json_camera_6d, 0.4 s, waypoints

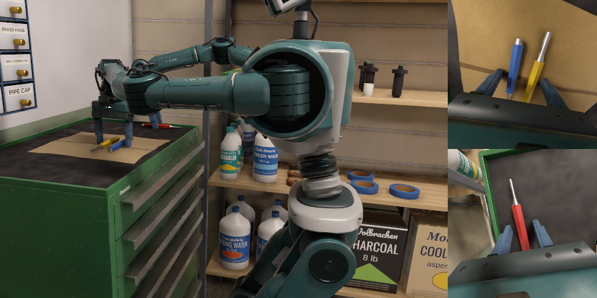R -243 -90 1391, 24 94 23, -13 26 -96, 43. L -325 -22 1130, -4 97 26, -97 -9 21, 81. Base. Camera 1265, 3 -96 -26
{"right": {"position": [-0.243, -0.090, 1.391], "rotation": [0.963, -0.196, -0.184, -0.129, 0.262, -0.956], "gripper": 0.043}, "left": {"position": [-0.325, -0.022, 1.130], "rotation": [-0.223, 0.244, -0.944, -0.974, -0.091, 0.207], "gripper": 0.081}, "base": [0.000, 0.000, 0.000]}

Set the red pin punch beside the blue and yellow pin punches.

{"right": {"position": [-0.243, -0.091, 1.391], "rotation": [0.963, -0.196, -0.184, -0.129, 0.262, -0.956], "gripper": 0.000}, "left": {"position": [-0.325, -0.023, 1.130], "rotation": [-0.224, 0.246, -0.943, -0.974, -0.093, 0.207], "gripper": 0.037}, "base": [0.000, 0.000, 0.001]}
